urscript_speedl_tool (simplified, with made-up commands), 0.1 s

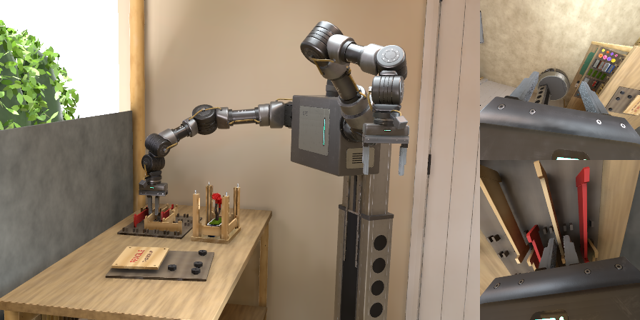R -348 563 2229, 0 100 0, -99 0 12, 16. L 379 236 1418, 1 100 0, -100 1 7, 80. Base. Camera 618, 0 15 99, 100 -2 0

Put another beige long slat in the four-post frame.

right: speedl(in_tool([0.002, 0.004, -0.003, -0.01, 0.08, 0.00]), a=5)
right: rq_move(255)
left: speedl(in_tool([0.000, 0.000, 0.000, 0.00, 0.00, 0.00]), a=5)
left: rq_move(70)
set_base([0.000, 0.000, 0.00])
